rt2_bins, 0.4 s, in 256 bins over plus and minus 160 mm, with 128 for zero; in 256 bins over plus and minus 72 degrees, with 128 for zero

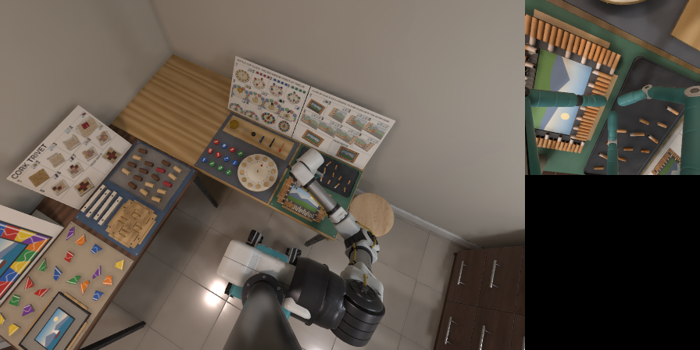R 502 -6 33, 13 -1 -99, 97 -22 13, 18, tips 0 -16 167, 14 7 167, -13 8 167. Camera 28 16 1178, 33 15 -93, 39 -92 0

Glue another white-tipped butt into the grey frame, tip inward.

0 183 124 123 130 134 49 228 128 128 128 128 128 128 128 128 128
